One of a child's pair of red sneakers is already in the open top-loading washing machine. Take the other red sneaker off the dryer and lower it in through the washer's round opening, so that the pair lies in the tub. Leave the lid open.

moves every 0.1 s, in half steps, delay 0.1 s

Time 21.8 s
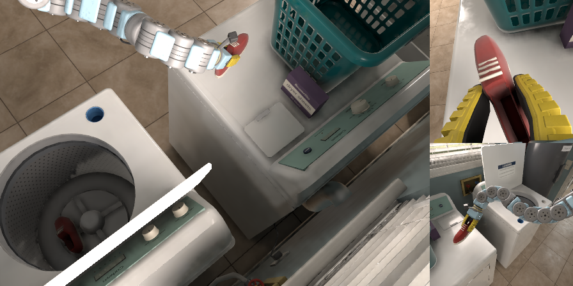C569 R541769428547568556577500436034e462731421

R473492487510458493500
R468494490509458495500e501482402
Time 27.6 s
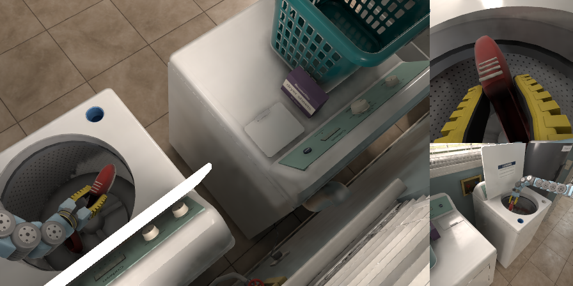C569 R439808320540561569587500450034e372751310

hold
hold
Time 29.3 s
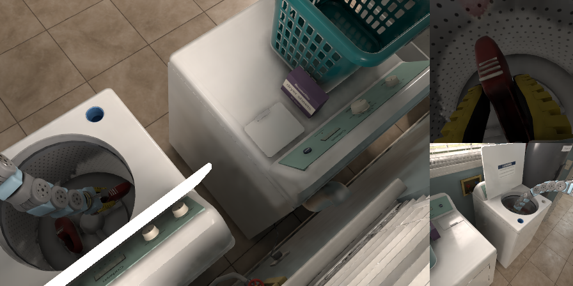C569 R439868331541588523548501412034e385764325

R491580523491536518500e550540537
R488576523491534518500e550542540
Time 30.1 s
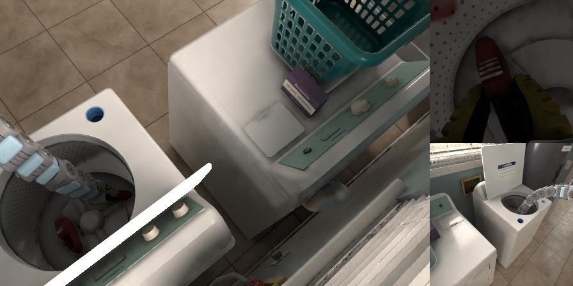C569 R434898338528596503509500400034e399782338

R495514504500506504540
R497508501499502502540
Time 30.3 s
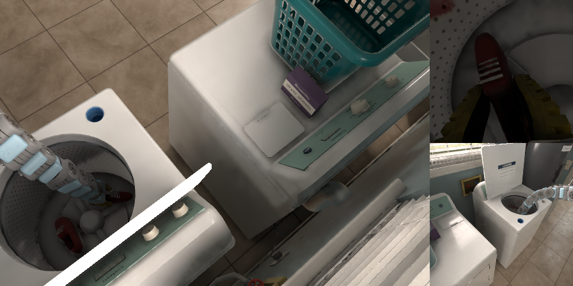C569 R434900338527596502507500400037e400783339

R502502501500500500538
hold
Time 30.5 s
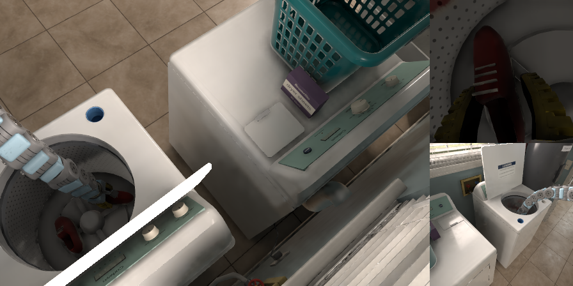C569 R434901339527596502506500400071e400784339

hold
hold
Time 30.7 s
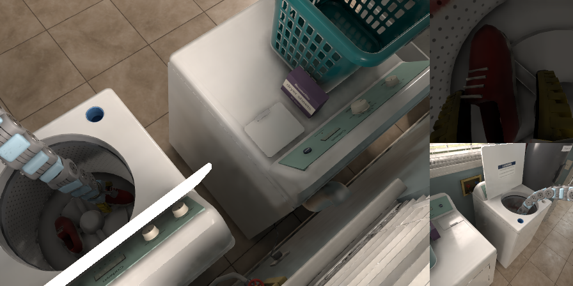C569 R434901339527596502506500400081e400784339

hold
R504478490499494497500
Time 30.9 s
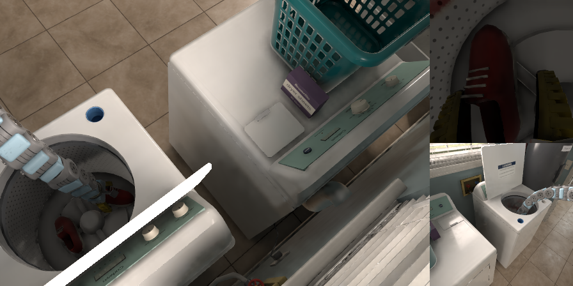C569 R434901339527596502506500400081e400784339

R506454483500486496500
R509434470502478492500
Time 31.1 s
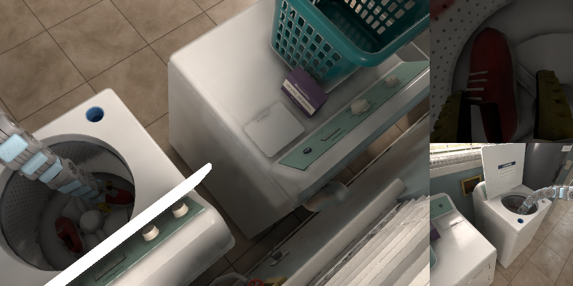C569 R434896337528596503511500401081e399779336

R514422466503474488500
R512410458504470486500e455434451
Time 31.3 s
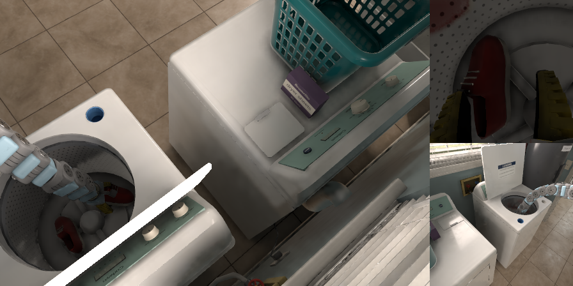C569 R435887334531595506521500402081e395773331

R511404455505468484500e453436450
R512400453508468484500e441442455
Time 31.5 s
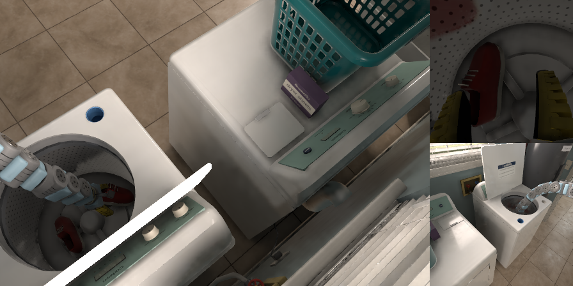C569 R436877330535593511532499405081e391765327

R510398450509468482500e439446454
R509396451511468481500
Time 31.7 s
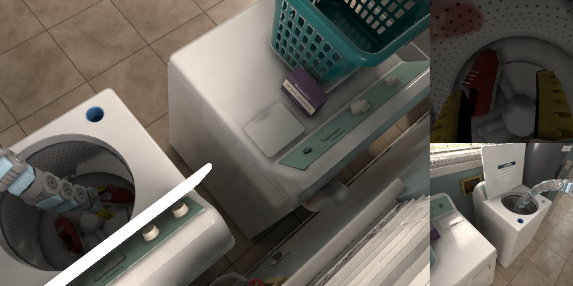C569 R437866324538591517543499410081e385758322

R509396451514468481500
R504396451514470481500
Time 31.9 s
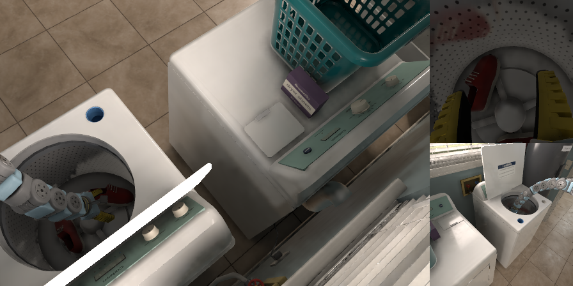C569 R438854319541588525553500415081e380752318

R502394454514472481500
R500392453516476482500
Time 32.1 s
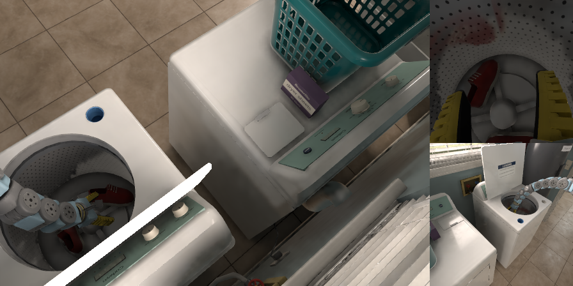C569 R438843315543584533562500421081e376748314

R499392455518478483500
R496392457518480483500
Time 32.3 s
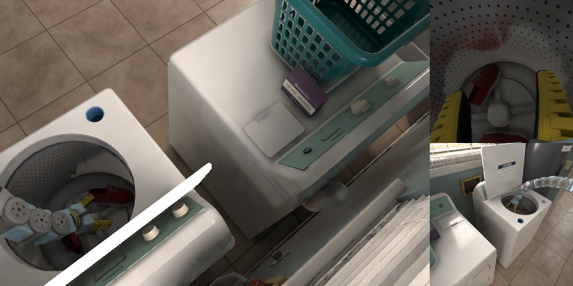C569 R438831310545579541568500426081e373744310

R494390464518484483500
R489390468517488484500
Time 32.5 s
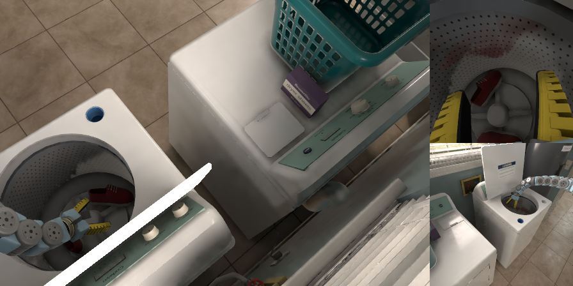C569 R437819306546574548572500430081e369742307

R487388471517492484500
R483388478517496484500e461488483
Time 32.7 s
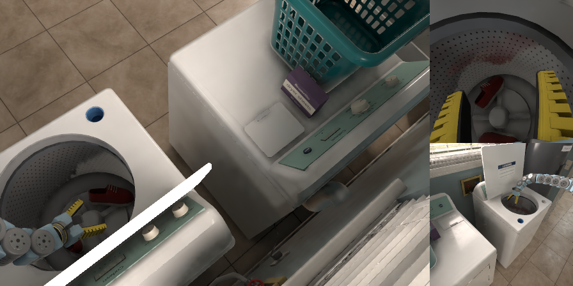C569 R436807303549569553574500432081e366738304

R480390483516500486500
R480400490515504488500
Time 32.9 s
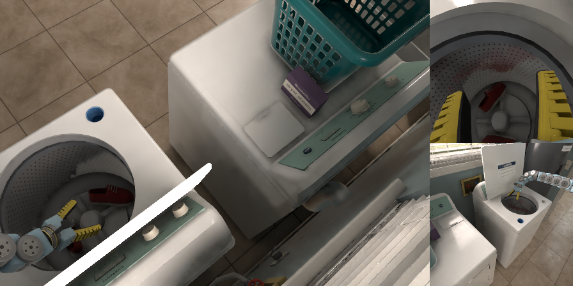C569 R434795301552565556573499432081e361736303

R484416495513506489500
R488446500510506492500
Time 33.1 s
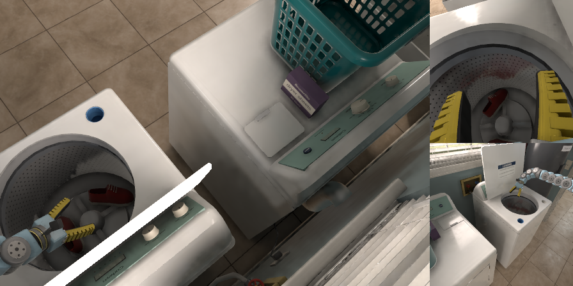C569 R432786301556560557572500430081e357733303

R497476498
hold
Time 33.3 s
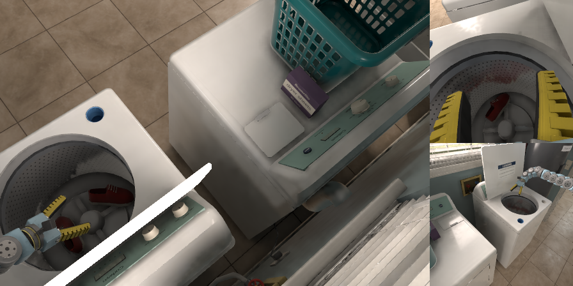C569 R431783301557559557571500429081e355733304

hold
hold
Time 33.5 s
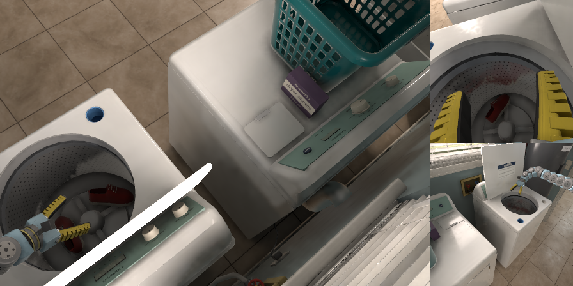C569 R431783301557558557571500429081e355733303

hold
hold
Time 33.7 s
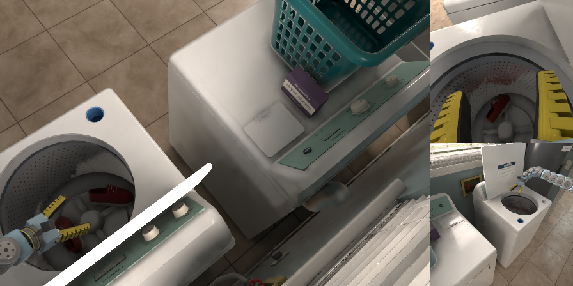C569 R431783301557558558571500429081e355733303

hold
hold
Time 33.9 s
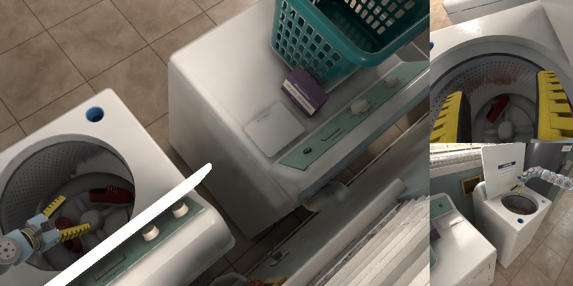C569 R431783301557558558571500429081e355733303

hold
hold
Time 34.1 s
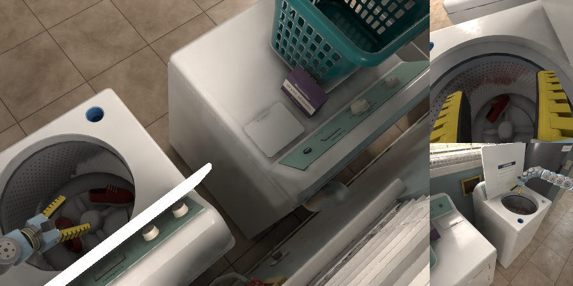C569 R431783301557558558571500429081e355733303

hold
hold
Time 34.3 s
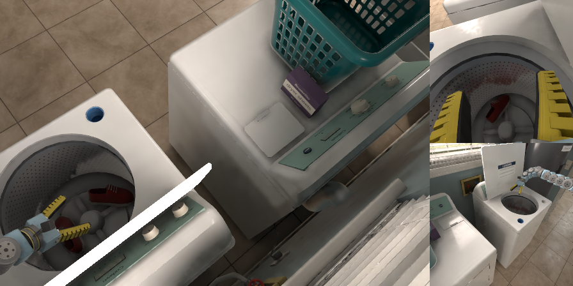C569 R431783301557558558571500429081e355733303

done
